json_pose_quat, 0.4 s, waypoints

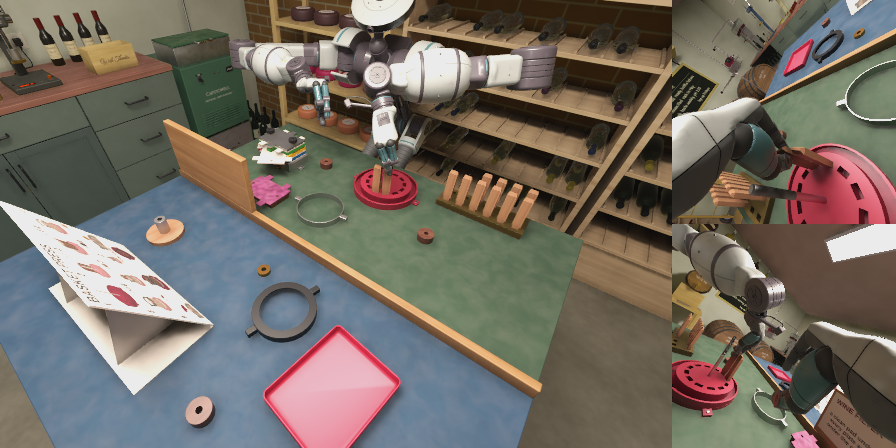R 654 107 194, 38 60 -70, 39 59 71, 24, tips 21 27 153, 22 89 154, 8 54 93. L 688 389 128, -10 28 -95, -77 -63 -11, 0, tips 22 -48 152, 24 -72 154, 9 -56 79. Base. Camera 1450 779 660, -58 -45 -67, -62 79 1
{"right": {"position": [0.654, 0.107, 0.194], "rotation": [0.107, 0.264, 0.885, 0.369], "gripper": 0.024, "thumb": [0.021, 0.027, 0.153], "index": [0.022, 0.089, 0.154], "middle": [0.008, 0.054, 0.093]}, "left": {"position": [0.688, 0.389, 0.128], "rotation": [0.109, -0.895, 0.419, 0.104], "gripper": 0.000, "thumb": [0.022, -0.048, 0.152], "index": [0.024, -0.072, 0.154], "middle": [0.009, -0.056, 0.079]}, "base": [0.000, 0.000, 0.000]}

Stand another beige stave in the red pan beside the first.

{"right": {"position": [0.655, 0.108, 0.195], "gripper": 0.023, "thumb": [0.022, 0.027, 0.153], "index": [0.022, 0.089, 0.155]}, "left": {"position": [0.688, 0.389, 0.118], "rotation": [0.108, -0.895, 0.420, 0.105], "thumb": [0.028, -0.080, 0.137], "index": [0.030, -0.040, 0.139], "middle": [0.009, -0.055, 0.079]}}
